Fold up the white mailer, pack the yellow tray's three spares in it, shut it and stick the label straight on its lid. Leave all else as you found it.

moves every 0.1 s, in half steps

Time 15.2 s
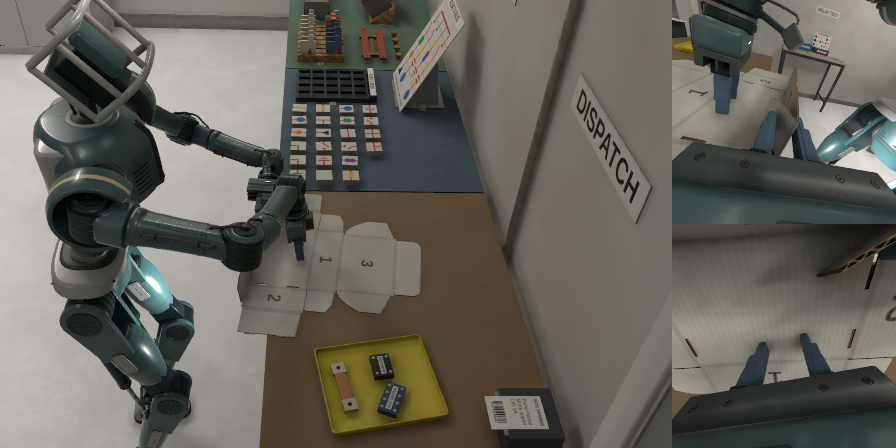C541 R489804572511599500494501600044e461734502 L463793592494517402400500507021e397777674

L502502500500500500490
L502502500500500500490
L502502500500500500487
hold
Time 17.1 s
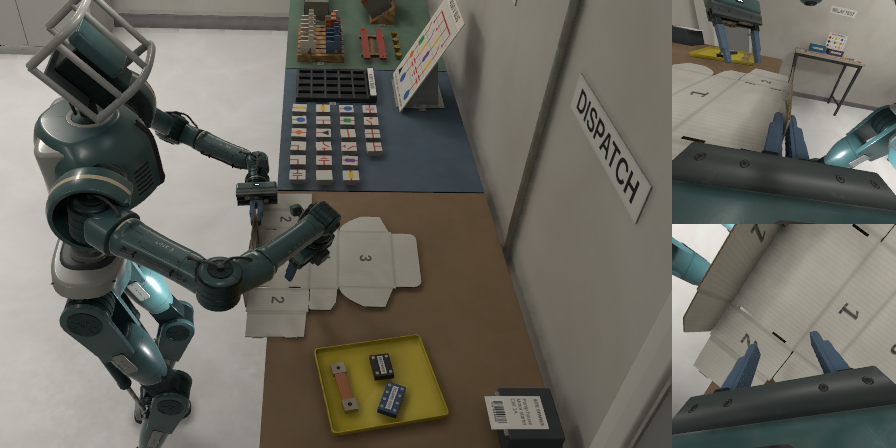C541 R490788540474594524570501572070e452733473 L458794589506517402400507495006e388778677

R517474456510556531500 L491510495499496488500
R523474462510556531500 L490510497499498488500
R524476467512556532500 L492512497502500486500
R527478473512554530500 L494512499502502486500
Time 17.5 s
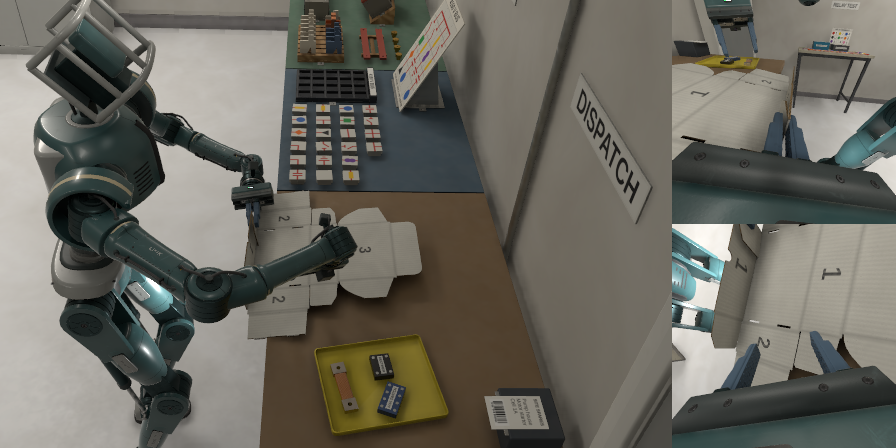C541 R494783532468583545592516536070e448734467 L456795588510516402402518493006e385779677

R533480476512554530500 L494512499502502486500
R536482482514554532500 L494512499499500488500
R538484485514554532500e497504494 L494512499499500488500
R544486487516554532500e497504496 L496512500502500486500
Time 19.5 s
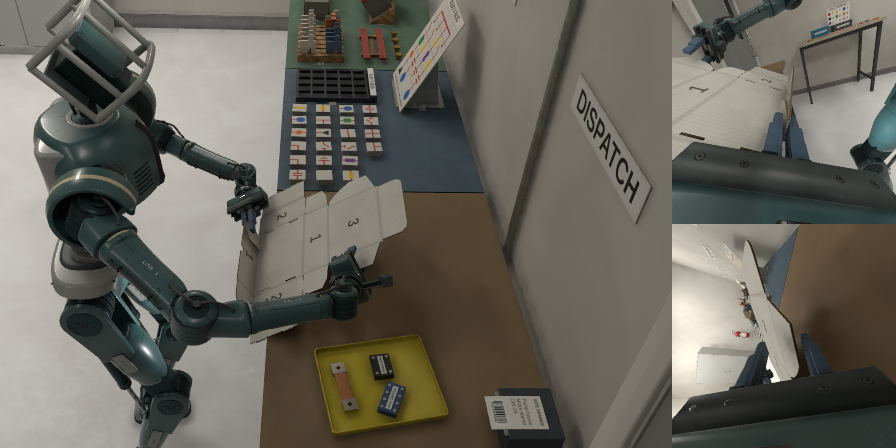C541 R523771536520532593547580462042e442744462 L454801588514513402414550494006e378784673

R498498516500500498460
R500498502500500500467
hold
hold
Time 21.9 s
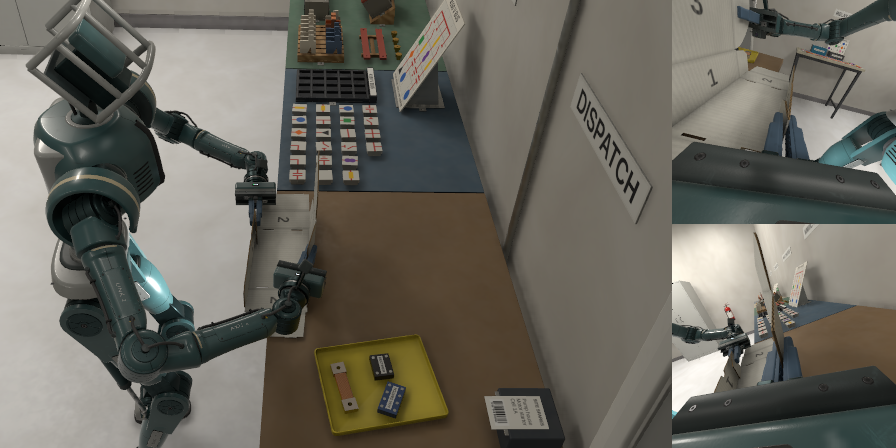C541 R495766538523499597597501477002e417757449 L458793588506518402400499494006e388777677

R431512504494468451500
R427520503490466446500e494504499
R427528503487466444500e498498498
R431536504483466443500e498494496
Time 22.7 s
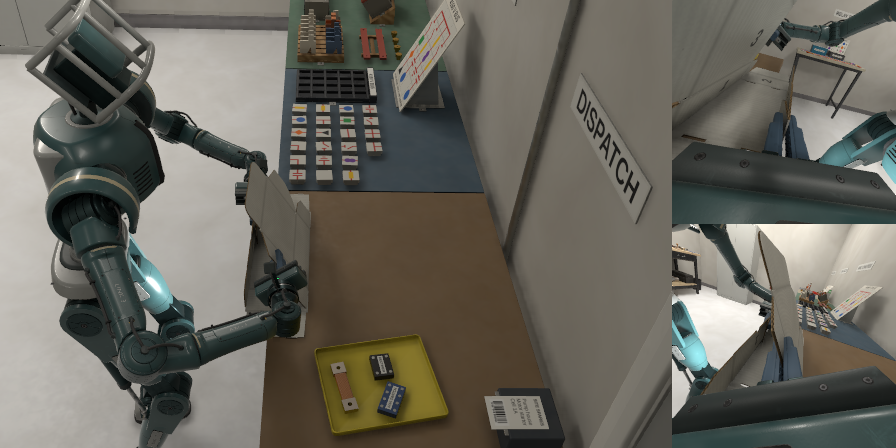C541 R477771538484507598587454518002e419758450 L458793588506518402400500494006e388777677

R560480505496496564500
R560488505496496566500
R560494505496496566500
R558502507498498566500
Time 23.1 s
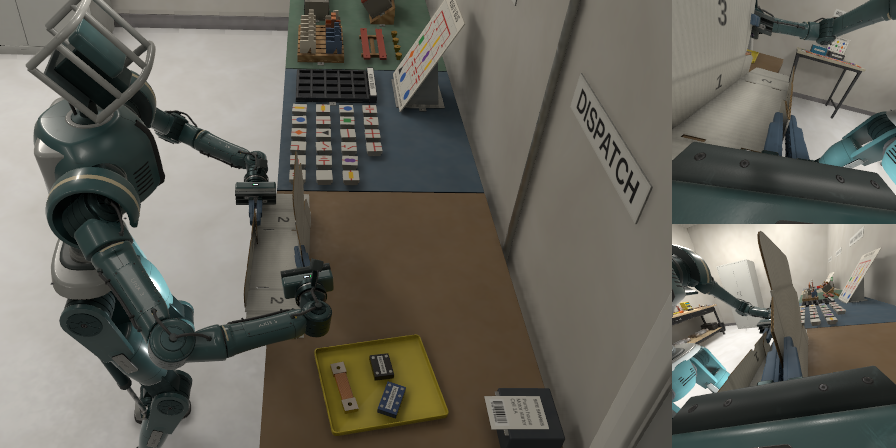C541 R491767537480499598598497520002e431759459 L458793588506518402400500494006e388777677

R556508507498498568500
R556514507498498568500
R558520507498500564500
R562522508491510553500
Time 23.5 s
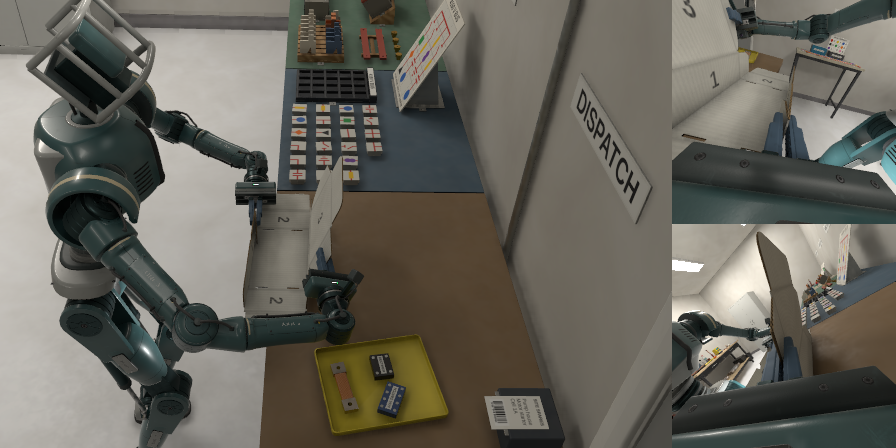C541 R504769537483491598589541519002e441759470 L458793588506518402400500494006e388777678

R564522508485520540524
R539516507487516525500
R514506504
hold
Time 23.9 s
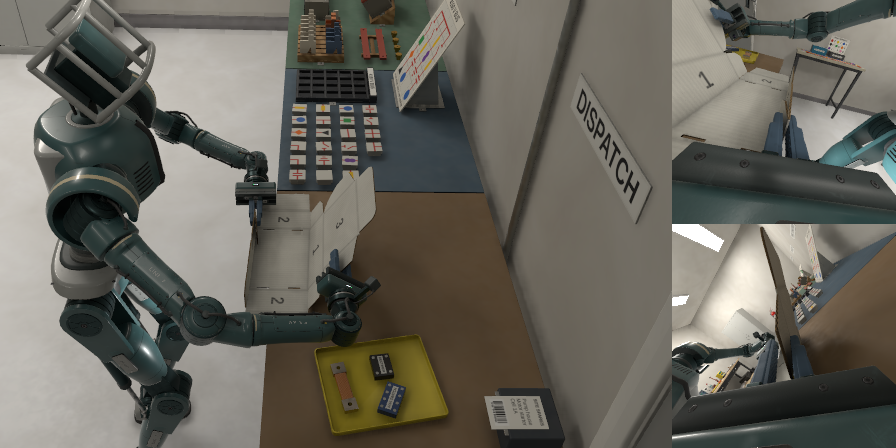C541 R513772538495495600581558507023e443758472 L458793588506517402400500494006e388777677

hold
hold
R501502494496498500540
R500502466481492490500
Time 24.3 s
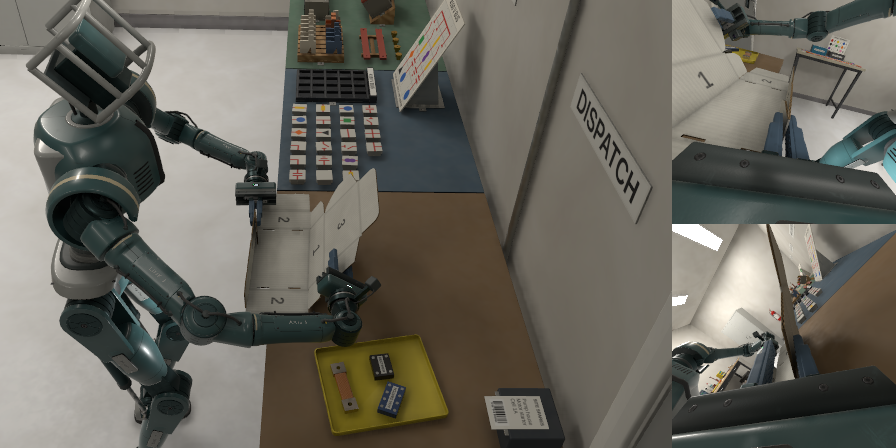C541 R513772537495497600581558506031e443758472 L458793588506517402400500494006e388777677

R500502434466486480500
R502504418465488470500
R502512422470494464500
R503528444471498458500
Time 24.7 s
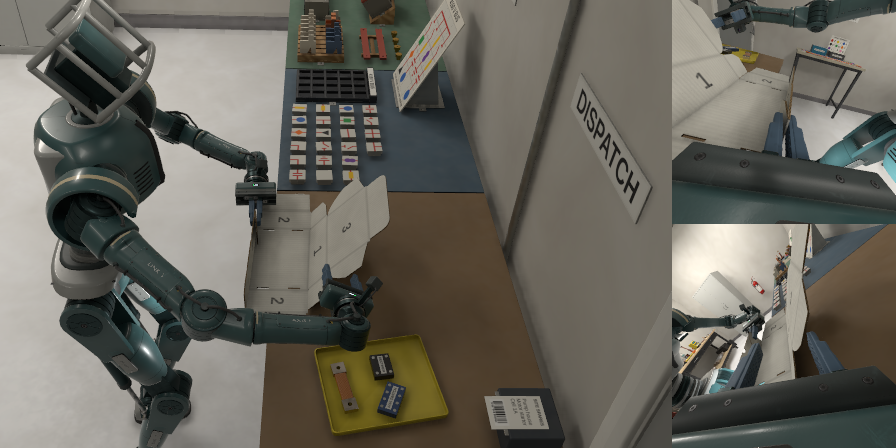C541 R513773521490523597591541500066e444749468 L458793588506517402400500494006e388777677

R505544472472496452500
R508554487472496452500e483494476
R507560493472498452500e479494471
R507560491470498450500e476498469
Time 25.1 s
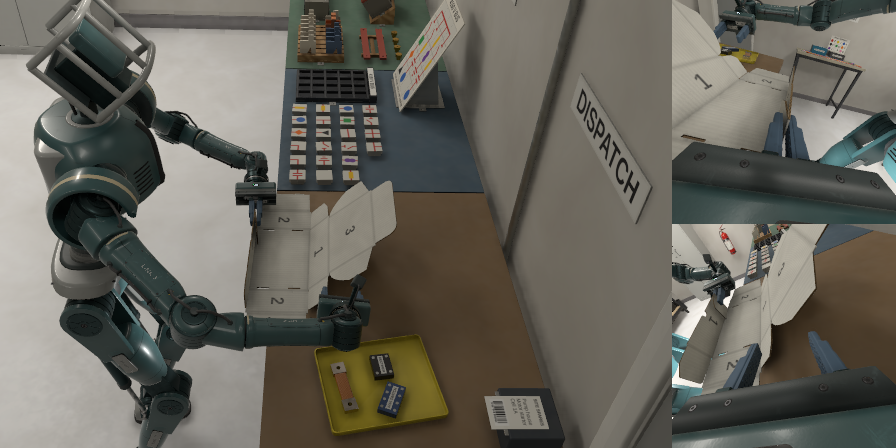C541 R514784517500546589600505497066e440747462 L458793588506517402400500494006e388777677

R507556491473496454500e479506477
R507534495483498472500
hold
R500500500
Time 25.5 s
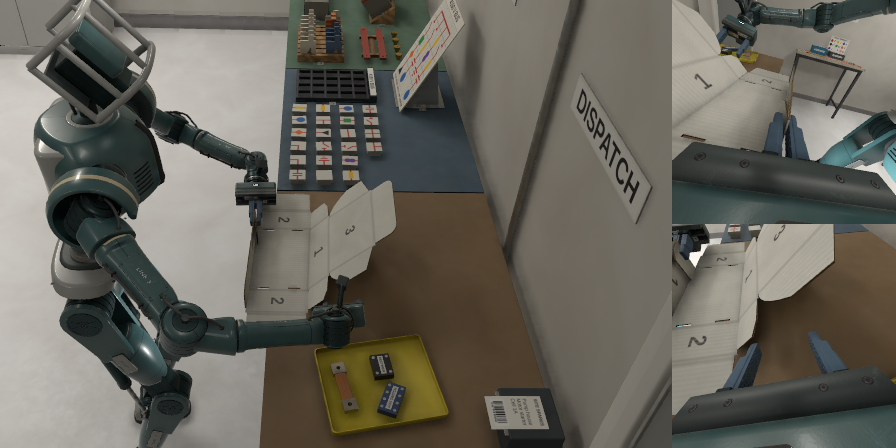C541 R515792516511556582598482500066e436748458 L458793588506517402400500494006e388777677

hold
R501500506
R506500535504500500500
R507500561506502501500
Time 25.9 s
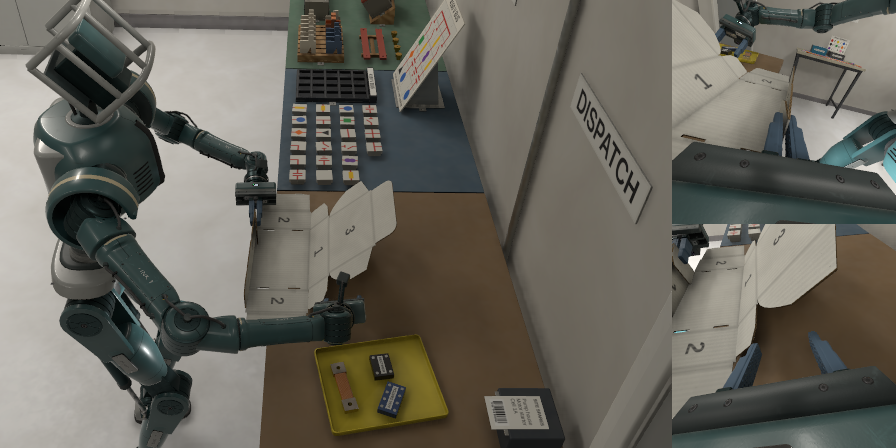C541 R516792521511555583598482499066e437749459 L458793588506517402400500494006e388777677

R486500553508500503500
R460500529509500507500
R441506523513498512500
R434516528514496514500
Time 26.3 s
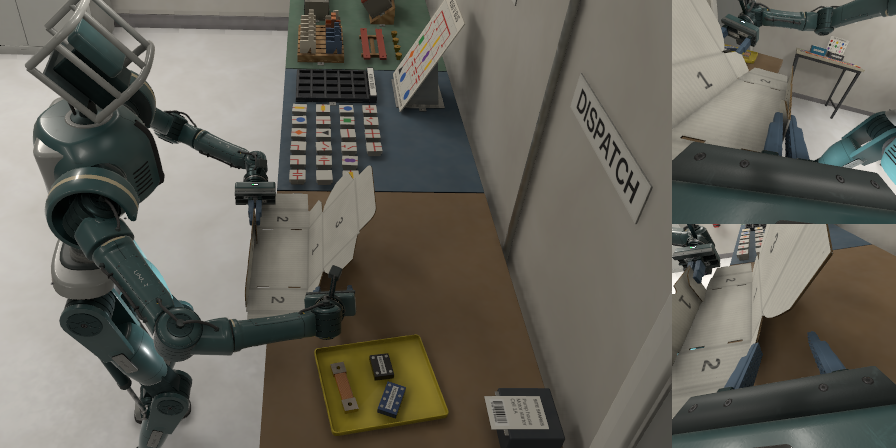C541 R509789526509548587599488497064e434750457 L457793589506517402400500494006e388777677

R438526543516496516500 L505502495
R448534560520496519500
R475508559525498513500
R487502559523498507500
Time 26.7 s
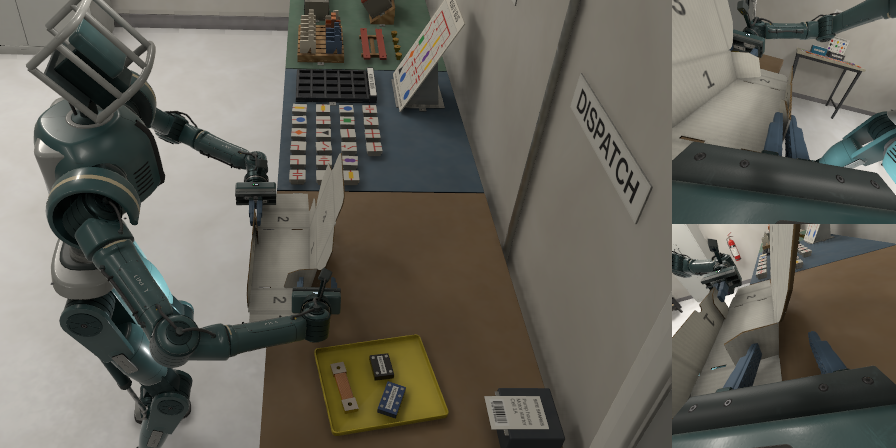C541 R500793538501533594600499499066e431756458 L458793588506517402400500494006e388777677

R501502561522494503500
R507502555520492500464
R494500534512494499500
R475498509
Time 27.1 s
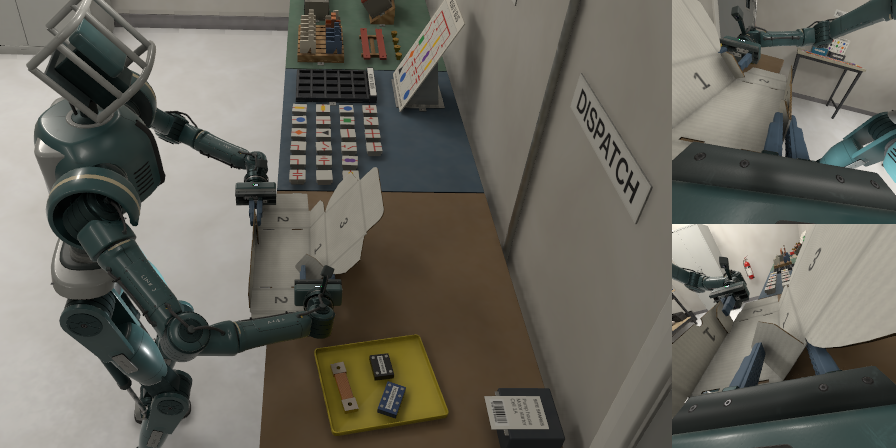C541 R499793547496522597600500504052e434763466 L458793588506517402400500494006e388777677

R468496498
R468498498
R480498500
R492500499500500500497
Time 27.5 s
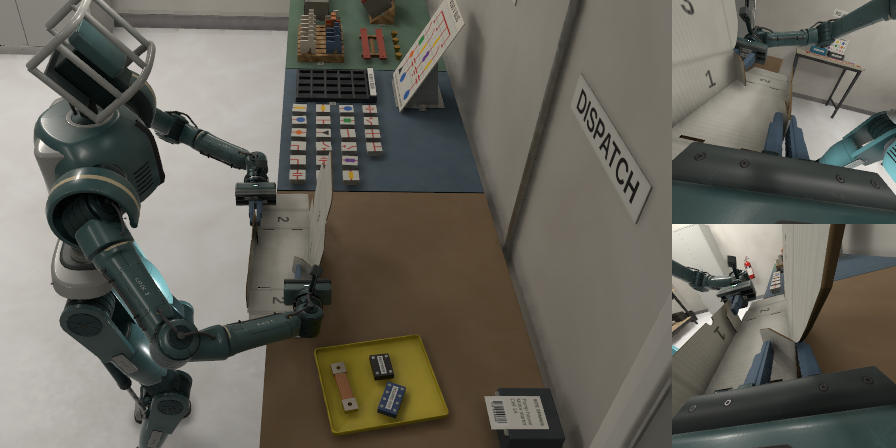C541 R494793547497522597600500503031e430762461 L458793588506517402400500494006e389777677

hold
R500500500500500500490
R500500500500500500490
R500500500500500500490
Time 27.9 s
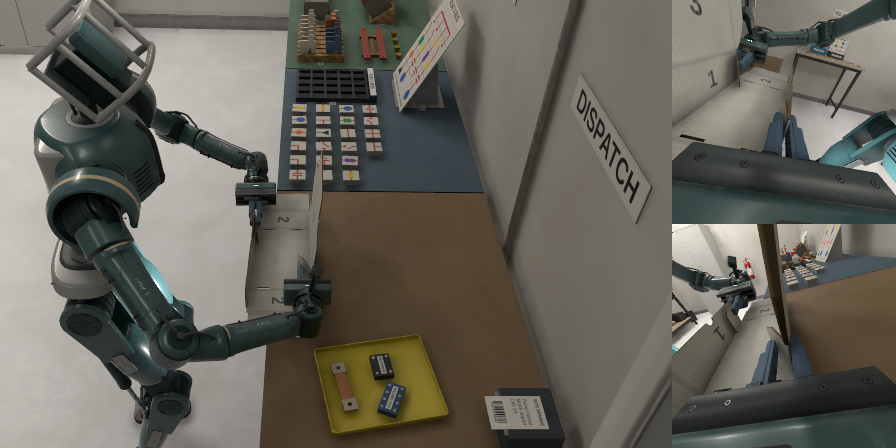C541 R494792547497522597600500503015e430762461 L458793588506517402400500494006e389777677

R500502500500500500491
R500502502500500500494
R500500502500498500495
R498500502
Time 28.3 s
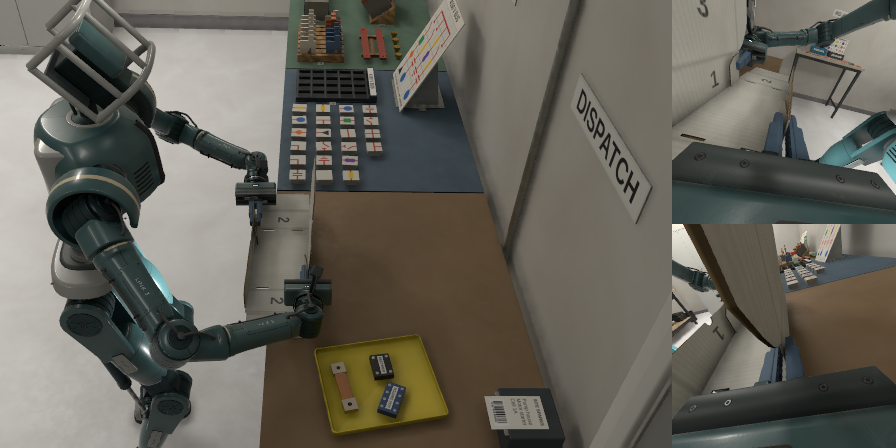C541 R494793547497522597600500503006e430762461 L458793588506517402400500494006e389777677

hold
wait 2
L502500498500498500516
hold
hold
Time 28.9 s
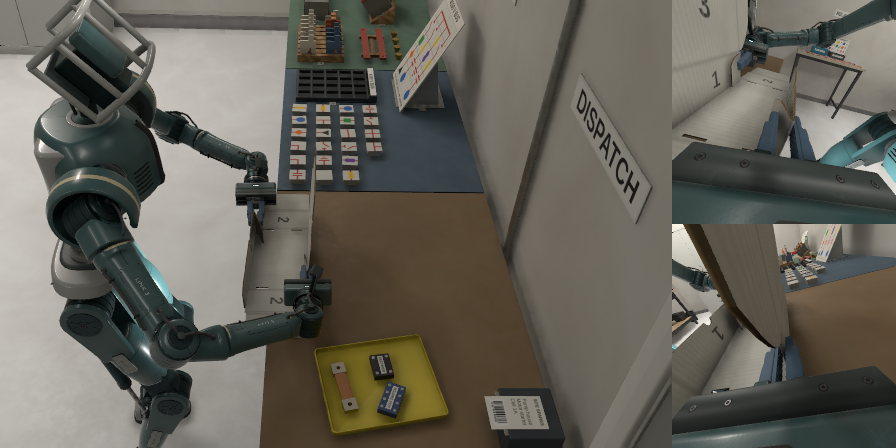C541 R494793547496522597600500504006e430762461 L458793588506518402400500494021e389777677

L500500500500500500500
hold
L500500500
L499500506500504500514
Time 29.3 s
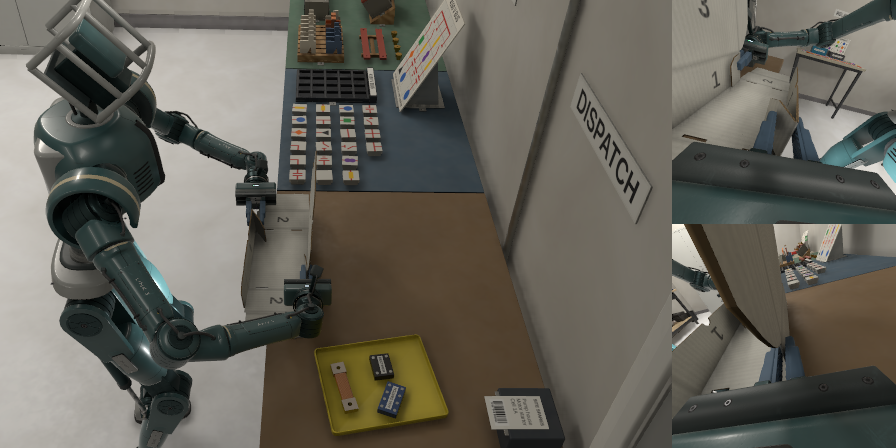C541 R494793547496522597600500504006e430762461 L458793588506518402400500494023e389777677

L498500516502514500500
L500500530508514501523
L505500543514508500500
L513500558520502498519
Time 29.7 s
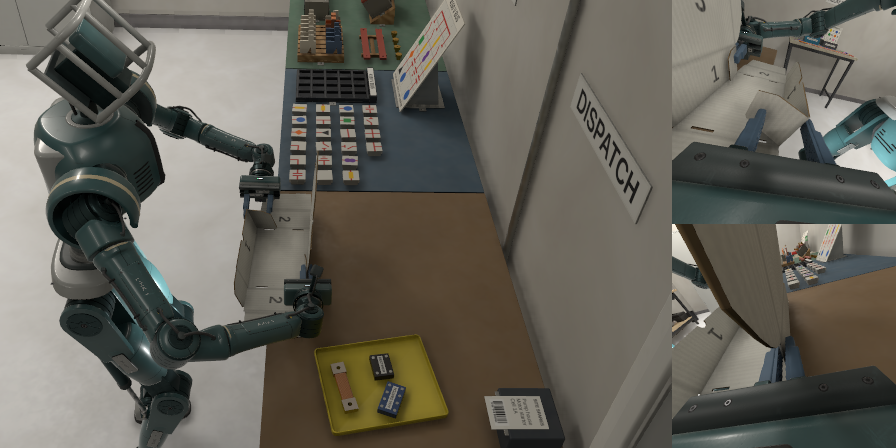C541 R494793547496522597600500504006e430762461 L459793596498525403400500502054e391774679

L529502574528500499500
L549502580532500500508
L567500581535500496500
L584498569531500492500
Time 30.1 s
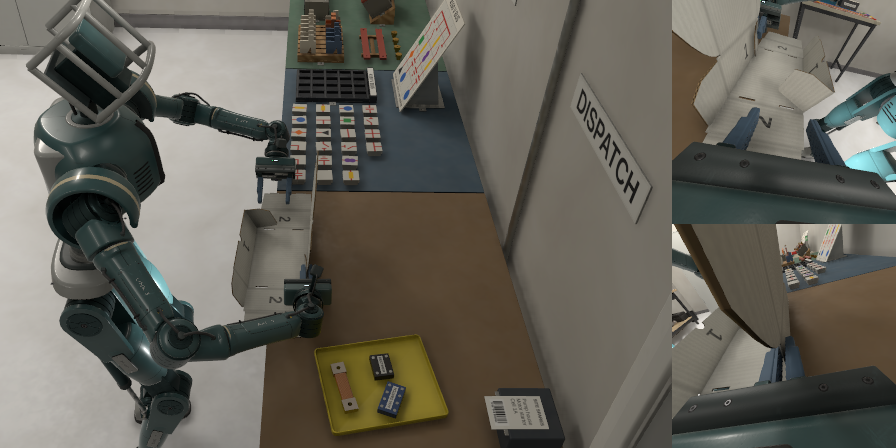C541 R494793547496522597600500504006e430762461 L471793613500548412400502502066e398766684

L598496552524498487500
L605498531516498484500
L609500511510500483500
L611500497506500487500
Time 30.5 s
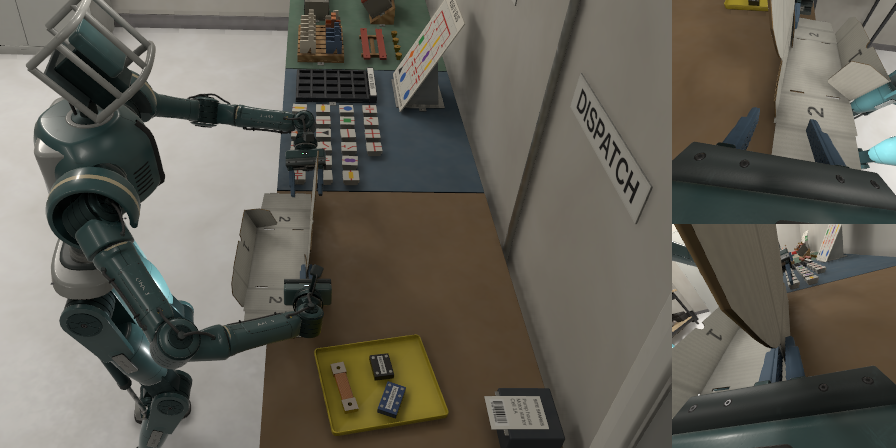C541 R494793547496522597600500504006e430762461 L491792619505556417401512502066e414762676

L610500487501500490500
L581500468497500494500
L534502438494500497500
L490504436492500501500
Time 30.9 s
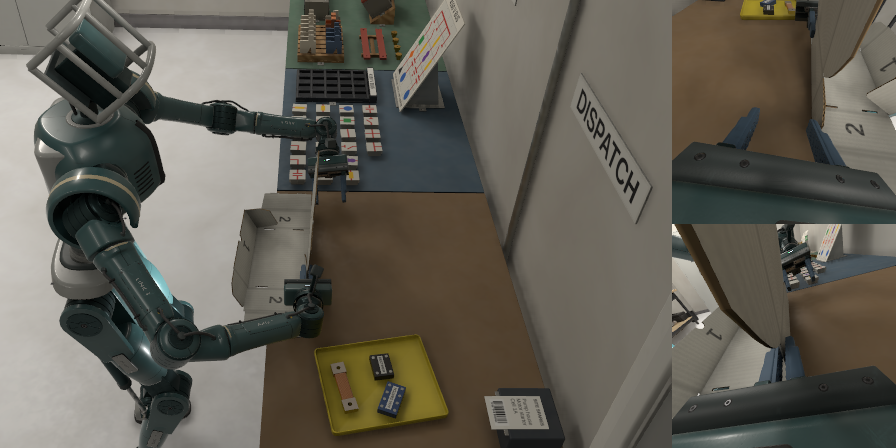C541 R494793547496522597600500504006e430762461 L507792610507554416401516502066e429759663

L454504464489500507500
L438504480484500512500
L439504470480502518500
R502500500500502500500 L451504452475502519500
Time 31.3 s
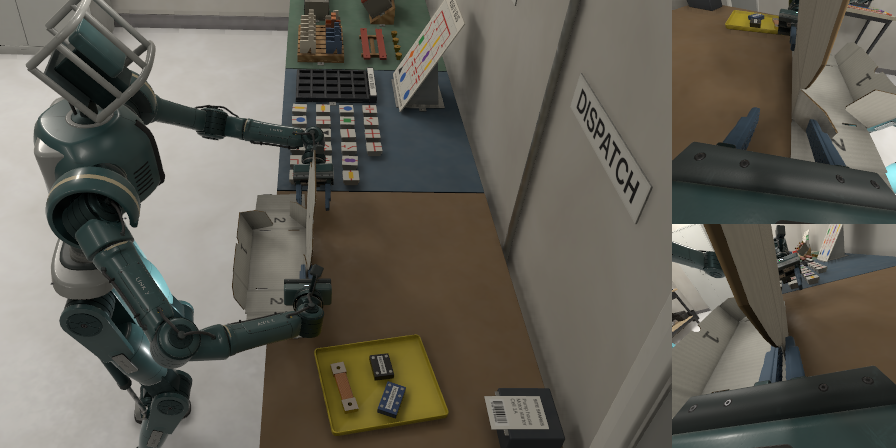C541 R493792547496522597600500505006e430762461 L495793603501543410400506501066e421766666

L469504438474502515500
L488504432473504509500
L502502432473510505500
L509502447482510502500
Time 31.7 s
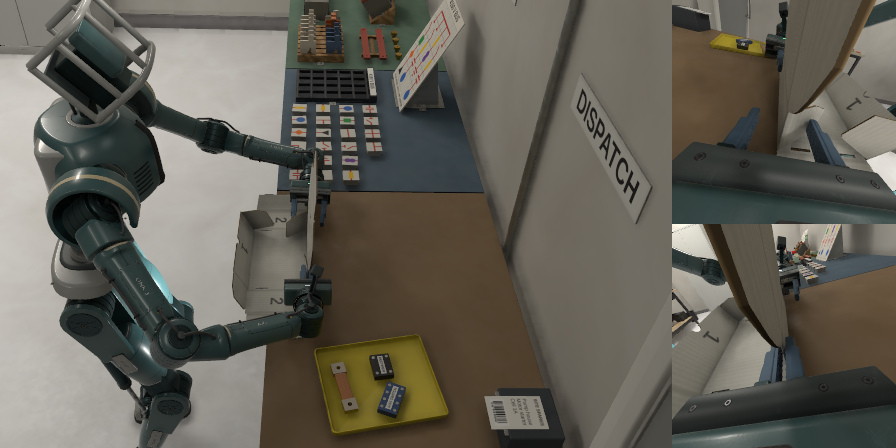C541 R494793547496523597600500504006e430762461 L493794589494524403400500506066e422772658

L505500474492504501500
hold
hold
L502500500500500500460
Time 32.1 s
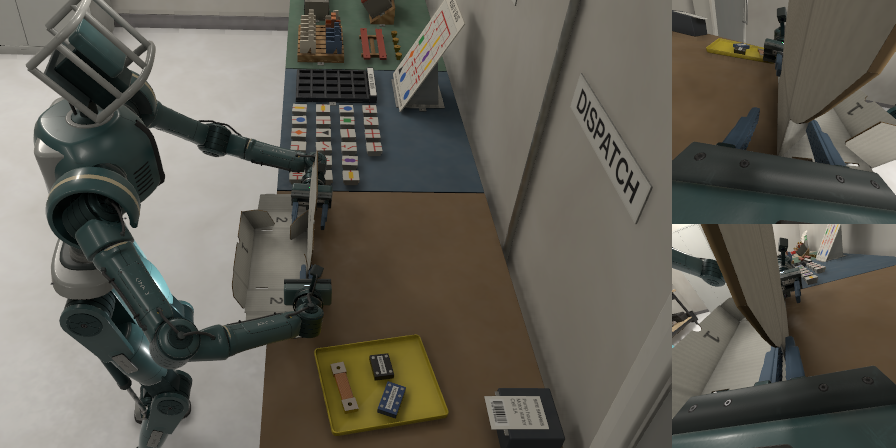C541 R494793547497522597600500504006e430762461 L493794587493522403400500507066e424772655

L502500500500500500460
L500500500500500498460
L500500500500498500460
L500500500500498500460
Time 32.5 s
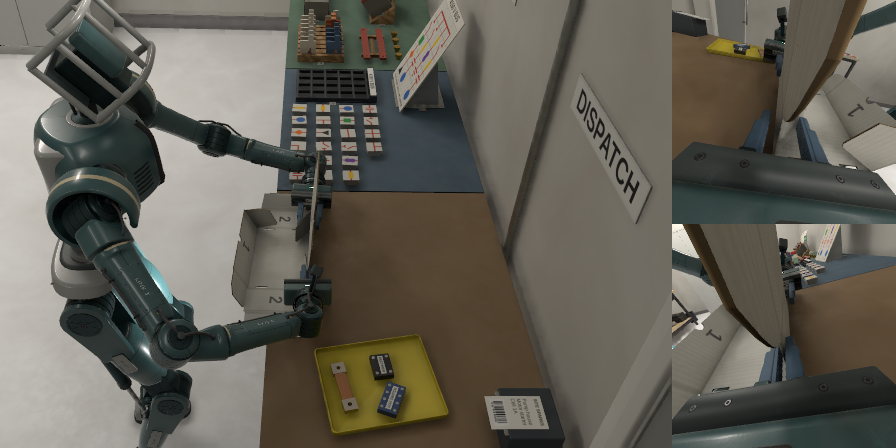C541 R494792547497522597600500503006e430762461 L493794587493522403400500507033e424772655

L502500500500500500463
hold
hold
L498500500
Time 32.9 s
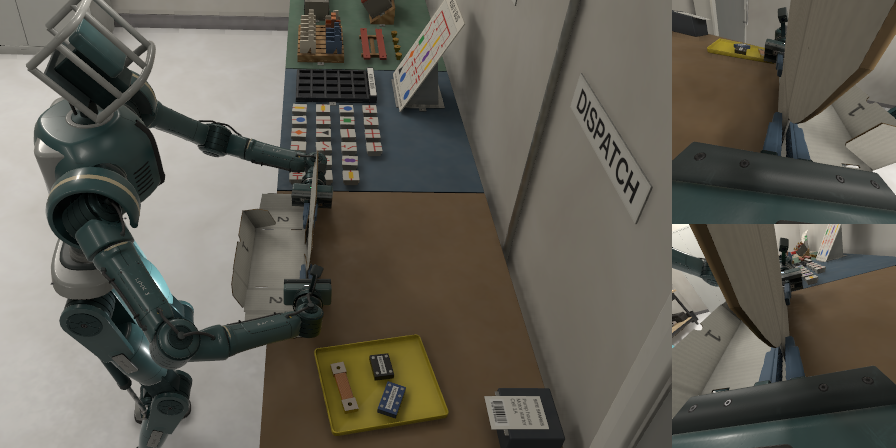C541 R494793547496522597600500504006e430762461 L493794587493522403400500507007e424772654

hold
hold
hold
L500500500500500500515
hold
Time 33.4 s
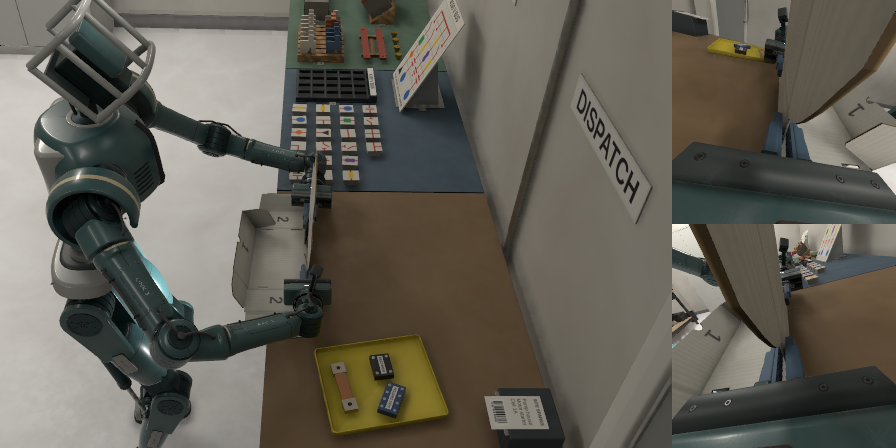C541 R494793547496522597600500504006e430762461 L493794587493522403400500507011e424772655

hold
hold
L501498506502498498513
L500496514502492498500
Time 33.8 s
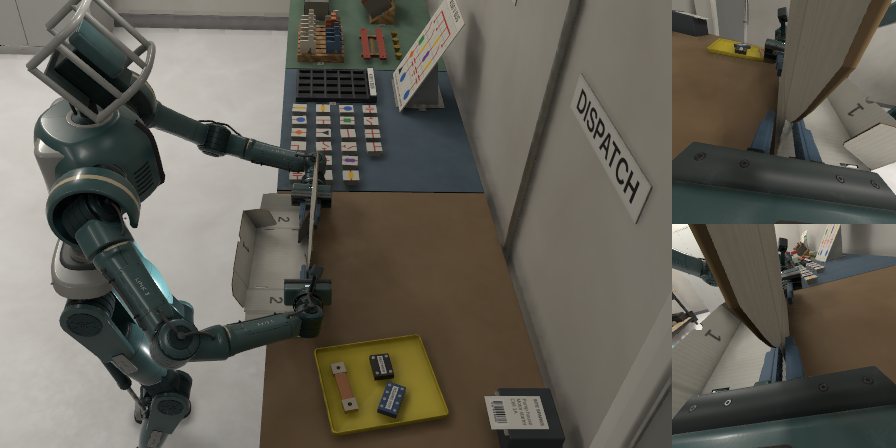C541 R494793547497522597600500503006e430762461 L493794588494523403400500506031e423772655

L499496528506490501517
L497496542510494501500
L490496551508498499517
L477492556498500500500
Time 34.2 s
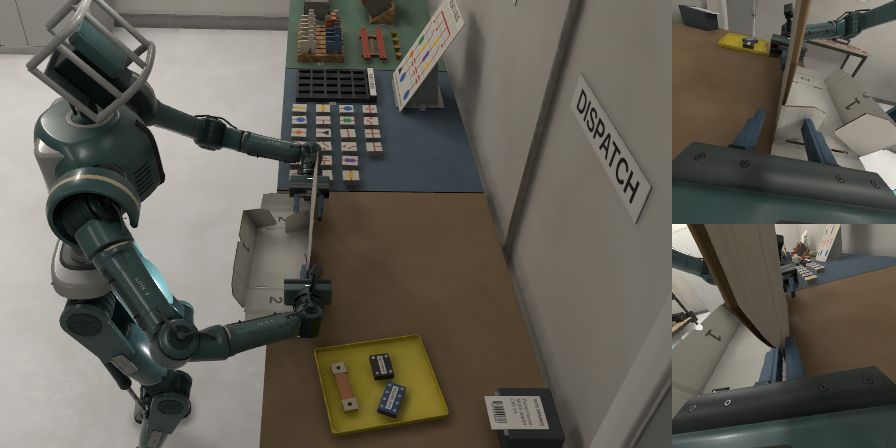C541 R494793547497522597600500503006e430762461 L493793595499528404400500501052e419771662

L462484546488500501518
L453470524484500500500
L447460508484502500518
L446456499484502500500
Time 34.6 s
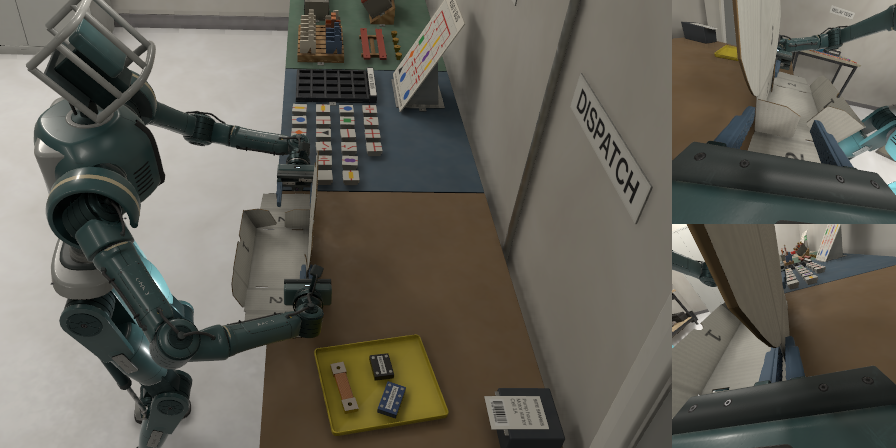C541 R494793547497522597600500503006e430762461 L482787603499519402400500501083e409774670

L447458487484500500517
L445462471486500500500
L455474452488500501508e469512506
L472492436488500501500
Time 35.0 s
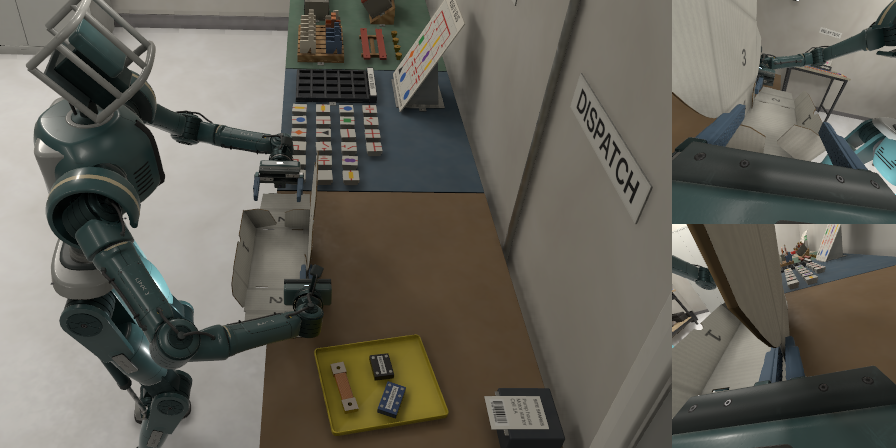C541 R494793547497522597600500503006e430762461 L471779597499508400400500501104e400776674

L487512440492502501496
L499526460496502500500
L508526481498500500484
L517518492
